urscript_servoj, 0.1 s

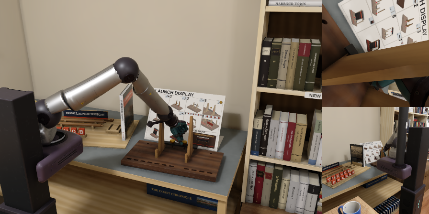R joints 61 63 30 84 -30 1 -47, 575 -379 73, 9 -39 -92, 97 23 0, 25, tips 13 16 125, 15 69 125, 6 44 74, -10 40 66, -21 39 59. Torso joints 796. Base. Camera -787 -827 802, 86 36 -36, 38 -93 -1
servoj([1.0620, 1.0975, 0.5258, 1.4633, -0.5163, 0.0200, -0.8133])
rq_move(188)
set_thumb([0.013, 0.016, 0.125])
set_index([0.015, 0.069, 0.125])
set_middle([0.006, 0.044, 0.074])
set_ring([-0.010, 0.040, 0.066])
set_little([-0.021, 0.039, 0.059])
set_torso([0.796])
set_base([0.000, 0.000, 0.0000])

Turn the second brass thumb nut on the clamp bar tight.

servoj([1.1662, 1.0901, 0.5721, 1.5237, -0.5554, 0.0116, -0.8470])
rq_move(218)
set_thumb([0.019, 0.028, 0.124])
set_index([0.015, 0.070, 0.125])
set_ring([-0.010, 0.040, 0.067])
set_base([0.000, 0.000, 0.0014])
